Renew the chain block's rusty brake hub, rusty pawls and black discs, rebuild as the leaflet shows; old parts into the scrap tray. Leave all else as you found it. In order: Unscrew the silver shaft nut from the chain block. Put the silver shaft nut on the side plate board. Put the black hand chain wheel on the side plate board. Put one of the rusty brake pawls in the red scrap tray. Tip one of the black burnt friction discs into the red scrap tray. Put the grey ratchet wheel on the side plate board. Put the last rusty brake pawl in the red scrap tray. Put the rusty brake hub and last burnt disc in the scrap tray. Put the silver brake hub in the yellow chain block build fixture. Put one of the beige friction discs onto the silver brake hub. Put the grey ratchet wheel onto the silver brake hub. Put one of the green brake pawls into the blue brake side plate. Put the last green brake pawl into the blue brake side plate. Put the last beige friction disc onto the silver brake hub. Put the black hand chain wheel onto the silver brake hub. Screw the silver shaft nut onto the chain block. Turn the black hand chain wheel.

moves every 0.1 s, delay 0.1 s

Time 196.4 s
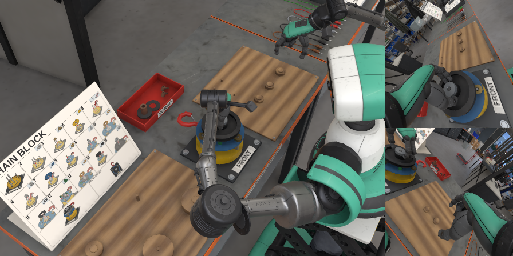C551 R582739525500600500403500525047t515504624i515589626m507543574r490540566l479539559e680729534 L523757467500600499485499401043t515482625i524425625m506424626r490460564l478461557e511709361

L500499501501450501500r500500502
L500499501500449501500
L499499501500446501500l501500501e511465531
L499499501500443501500
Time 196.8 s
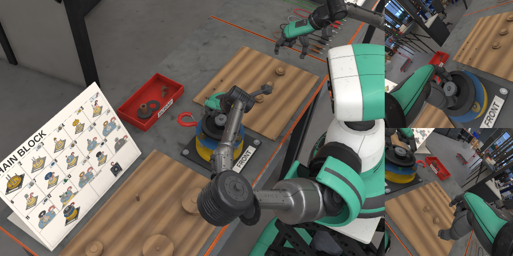C551 R582739525500600500403500525047t515504624i515589626m507543574r490540566l479539559e680730534 L523756467501600500552499414043t515482625i524425625m506424626r490460566l478461559e515698362

L499499501500441501500e517463551
L499499501500441501500
L498498500500440501500e521476558
L499499500499443501500
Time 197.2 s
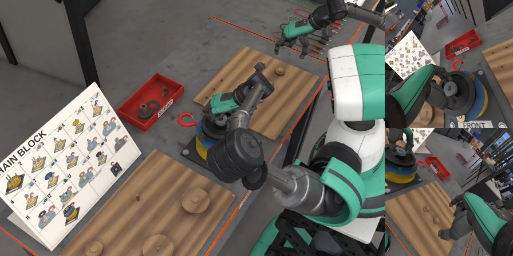C551 R582739525500600500403500525047t515504624i515589626m507543574r490540566l479539559e680729534 L522756468501600501597499478043t515482625i524425625m506424626r490460566l479461560e521684380

L499498499499449501500
L500499499499460500500e512497535
L500499499499477500500
hold
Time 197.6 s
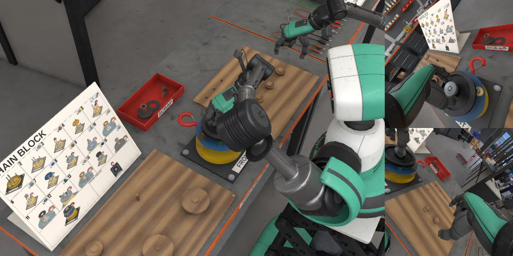C551 R582739526500600500403500525047t515504624i515589626m507543574r490540566l479539559e680730534 L522756468500600501591499541043t515482625i524425625m506424626r490460566l479461560e527681398

hold
L500500500500500500500
L500500500
Lt500498500m500502500
Lt500494500i500504501m500505500
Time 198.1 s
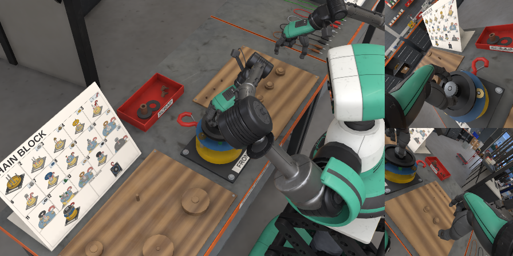C551 R582739525500600500403500525047t515504624i515589626m507543574r490540566l479539559e680730534 L522756468500600500590500544043t515482625i524425625m506424626r490460566l479461560e527680400

Lm500505500
Lt500495500i500505500m500506500
Lt500500499i500507500m500501500
Lt500498499i500503499m500502499
Lt500491498i499505499m500504498r500500499l500500499
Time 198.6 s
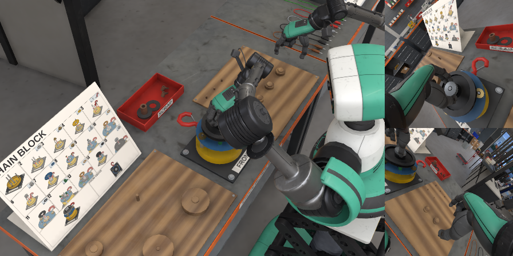C551 R582739525500600500403500525047t515504624i515589626m507543574r490540566l479539559e680730534 L522756467500600500590500544035t515480624i524430626m506428626r490460566l479461560e527680400

Lt501485497i499506498m500507498r500500497l500500497
hold
L500500500500515500500r500500497l501500497
L500500500500537500500r500500497l501499498
L500500500500552500500t501486497i499507498l501499498e486505456
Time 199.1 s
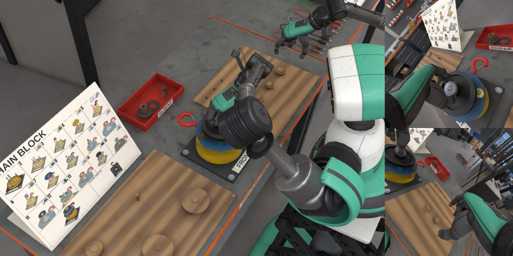C551 R582739526500600500403500525047t515504624i515589626m507543574r490540566l479539559e680730534 L522756468500600500592500538033t515478624i524430625m506429625r490460563l479461557e527681398

L500500500500556501500r500500497l500500498
L501500500500556501500t501484497i499508499m500508498l500500498e483518447
L501500500500556500500t501482496i499509498r500499497l500500498
L501500500500557499500m500508497r500499497l500499498e484532448
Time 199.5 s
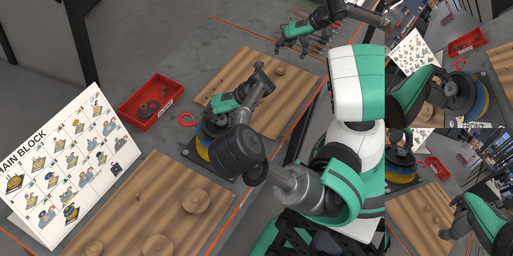C551 R582739525500600500403500525047t515504624i515589626m507543574r490540566l479539559e680730534 L522756467500600500594500465033t515478624i524430625m506429625r490460560l479460554e521685380

L501501500500557500500l500499498
L501501499500555500500t502482496r500499498e490533465
L501501499500552500500
L501501499500551500500
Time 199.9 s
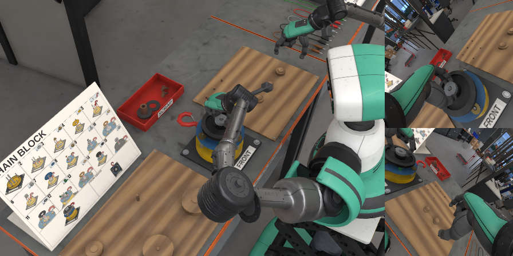C551 R582739525500600500403500525047t515504624i515589626m507543574r490540566l479539559e680730534 L522756467500600499543500410033t515477624i524430625m506429625r490459557l478459552e515698362

L501500499500551500500r499498499l500499499e484541499
L501500499500552499500
L501501499500554499500
L501500499500557500500
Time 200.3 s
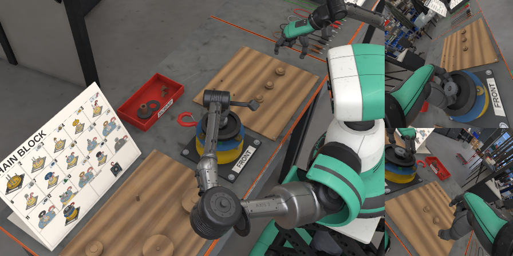C551 R582739525500600500403500525047t515504624i515589626m507543574r490540566l479539559e680730534 L522756467500600500475500403033t515477624i524430625m506429625r490457556l478458551e510712361

L501500499500558500500
L501500499499558500500e492508547
L501500499500557500500
L501500499500557500500e500500551
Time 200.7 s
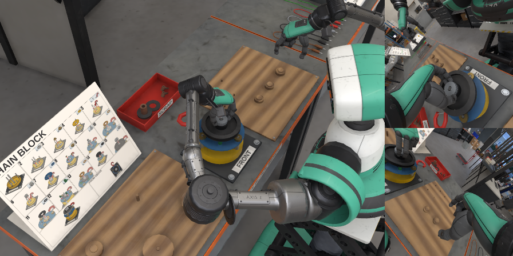C551 R582739526500600500403500525047t515504624i515589626m507543574r490540566l479539559e680730534 L522756467500600500414500449033t515477624i524430625m506429625r490457556l478458550e505718375

L501500499499557500500e504498553
L501500499499556501500e508493549
L500500499499550501500
L500499498499539502500
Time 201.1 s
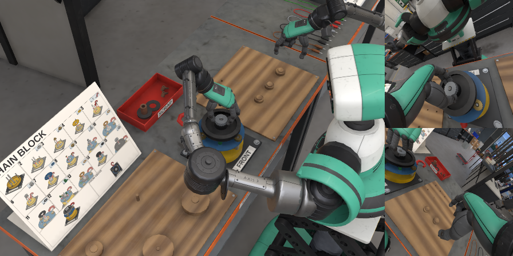C551 R582739526500600500403500525047t515504624i515589626m507543574r490540566l479539559e680730534 L522757467501600501403501523033t517478624i524431625m506430625r490457556l478458550e506718395

L500500498499522502500
hold
L500500499499502501500t496481495m500506498
hold
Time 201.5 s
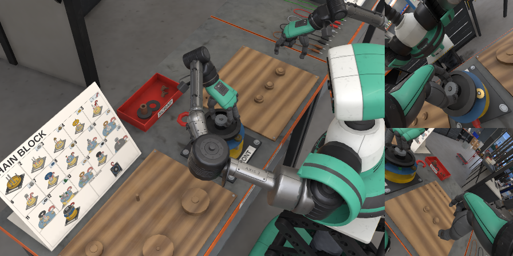C551 R582739526500600500403500525047t515504624i515589626m507543574r490540566l479539559e680729534 L522757467501600501417500556032t519478625i524431625m506430625r490457556l478458550e508718402

Lt496483496i499506499
Lt498493499i500503500m500503500
L501499499t500501500i500499500m501500500
Lm500499500
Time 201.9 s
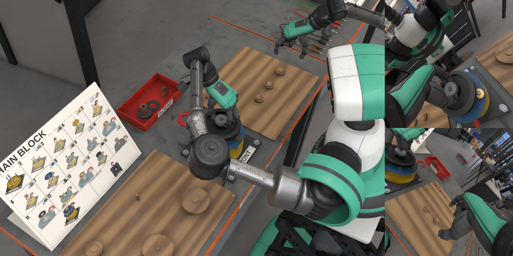C551 R582739525500600500403500525047t515504624i515589626m507543574r490540566l479539559e680729534 L522756467501600500417501556033t518479625i524431625m506430625r490457556l478458550e508718403

L500498500t500501500i500498500m500498500
L500497500500491501500t500501500i500497500m500497500e499496493
L500496500500479501500t500503500i500496500m500496500
L500496498500468500500t498507500i500492500m500493500r500502504l500502504
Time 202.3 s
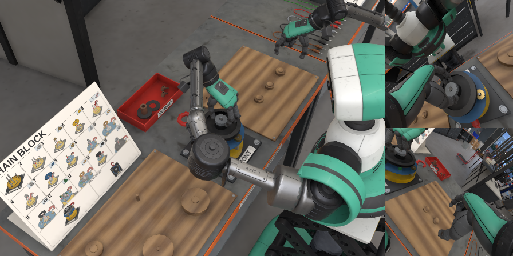C551 R582739526500600500403500525047t515504624i515589626m507543574r490540566l479539559e680729534 L522756467500600500413500550039t519481625i524428625m506427625r490457556l478458550e508717402

L500495498500461500500t497505500r500501504l501503504e494496468
L501495498501458500500r500502507l500501504
L501494499501457500500t498500499r500501504l500500502
L501495499501457500500r500500503l500500502e498497460
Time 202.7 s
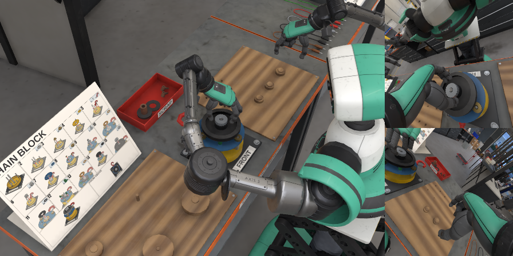C551 R582739525500600500403500525047t515504624i515589626m507543574r490540566l479539559e680729534 L523754467500600500400500499050t516486625i524421625m506421625r490459562l478460555e506716391

L501494499500458500500t499499500r500500502e501494460
L501495499500463500500r500501503l501500502e503494466
L501496500501471500500r500500502e503497474
L500497500501482500500r500500502l501500502e503496484
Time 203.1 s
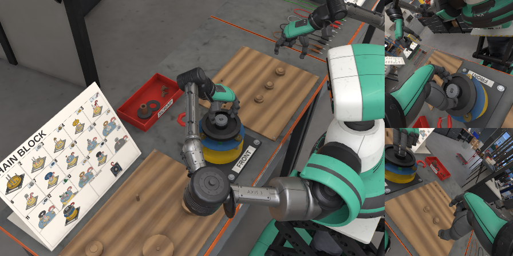C551 R582739525500600500403500525047t515504624i515589626m507543574r490540566l479539559e680730534 L523752466500600499415499448050t515486625i524421625m506421625r490460565l478460557e506714376

hold
hold
L500500500l500500501
hold
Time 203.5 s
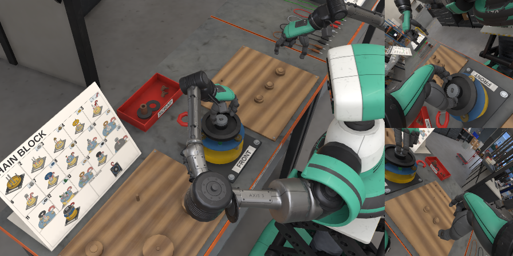C551 R582739525500600500403500525047t515504624i515589626m507543574r490540566l479539559e680730534 L523752467500600500421500439049t515485625i524421625m506421625r490459566l479460559e507713372

Lt500501500i500498500
Lt500509501i500488499m500494500r500500502l501501501
Lt497526498i499472495m499479498r499496520l501502509
Lt498539490i498462488m499467493r496468545l498490534
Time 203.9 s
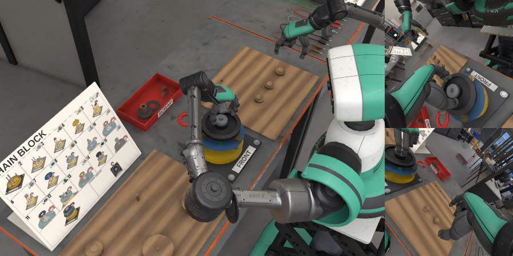C551 R582739525500600500403500525047t515504624i515589626m507543574r490540566l479539559e680730534 L523752466500600500421500439060t515491625i524414625m506418625r490460568l479461560e507713372

Lt500537484i497465485m498462487r496428541l493451543
Lt500526484i498476486m498469485r498417516l490416515
Lt501513489r501447496l492426489
Lt501506495r502481493l497465482
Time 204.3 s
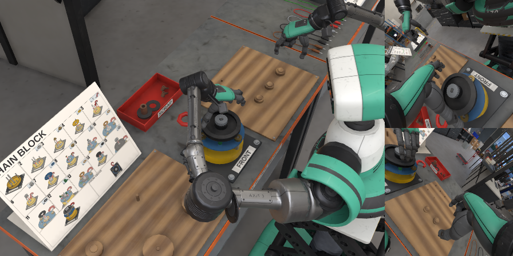C551 R582739525500600500403500525047t515504624i515589626m507543574r490540566l479539559e680730534 L523752466500600500421500439096t513533610i521373609m504374611r486384612l470396601e507713372

Lt502502497r501491495l500491491
L500500500500496500500t501495505i500503504m500504504r500500502l503503503
L500503500500487500500t500495505i500505505
L501505501500476500500t500496504m500505504
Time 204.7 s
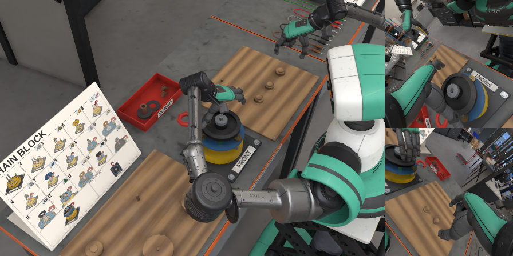C551 R582739525500600500403500525047t515504624i515589626m507543574r490540566l479539559e680730534 L523752467500600500423500436096t515534609i521372609m504372610r487374608l470379588e507713371

L501507501500468500500t500496503i500505504m500504504r500502502l500501501
L501508501501463500500t500499500i500502501m500501500e508492476
L500508501501461500500t500501499i500501501m500500501e509490476
L501508501501461500500t500499501i500501501m500501501e509488483
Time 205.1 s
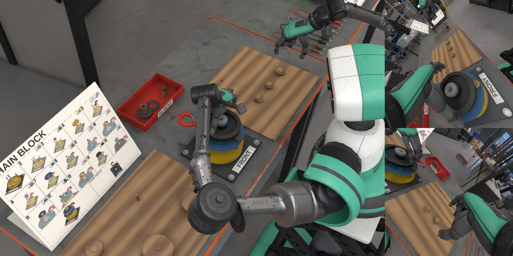C551 R582739525500600500403500525047t515504624i515589626m507543574r490540566l479539559e680730534 L523755467500600500458500409096t515531612i521377613m504376614r487377611l471381591e509712364

L501510501500462500500t500496502i500504502m500503501e508486490
L500513501501466500500t500498502i500501501m500502501
L500519501501478500500t500498501i500502501m500501500
L501522500500489500500t500503498i500499499m500499500
